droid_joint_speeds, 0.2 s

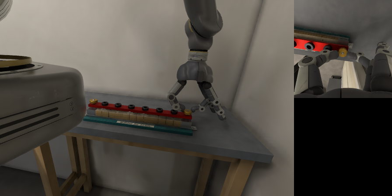R joints 20 30 -7 118 -3 38 24, 480 -205 72, 0 0 -100, 41 -91 0, 20, tips 0 -24 157, 30 108 170, 0 20 160, -30 109 170. Torso joints 817. Base. Camera 15 -262 268, 85 41 -33, 45 -89 5

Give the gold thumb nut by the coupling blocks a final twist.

[-0.35, 0.02, -0.43, 0.02, 0.43, 0.02, 1.36, 0.96, 0.000, 0.006, -0.002, 0.000, 0.000, 0.000, 0.000, 0.000, 0.000, 0.000, -0.018, 0.012, 0.000, 0.000, 0.000, 0.00]
